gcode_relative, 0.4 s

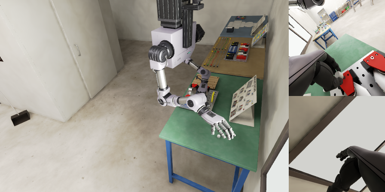R 535 -313 405, 51 -19 -84, 85 -7 53, 96, tips 15 -12 123, 26 105 124, 5 106 125, -16 106 122, -40 102 103. L 108 232 122, 0 0 -100, -25 97 0, 15, tips 15 -31 124, 22 -61 125, 5 -61 125, -12 -43 55, -28 -40 51. Base. Camera 728 -955 1152, -62 51 -60, 70 70 -13

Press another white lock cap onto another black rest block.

T2 G91 G1 X-1.4 Y-1.1 Z-5.3 A0.0 B0.0 C0.0 S0.4
